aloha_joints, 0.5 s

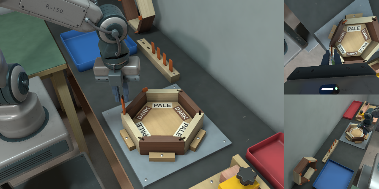R joints -60 -20 -86 128 -24 56 112, 329 -207 124, 1 0 -100, 83 -56 0, 14. Torso joints 398. Camera 117 -742 654, 34 65 -68, 86 -51 -7
[-1.039, -0.346, -1.499, 2.234, -0.417, 0.971, 1.952, 0.13, 0.398]

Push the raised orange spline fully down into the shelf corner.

[-1.010, -0.357, -1.455, 2.203, -0.415, 1.017, 1.953, 0.13, 0.398]
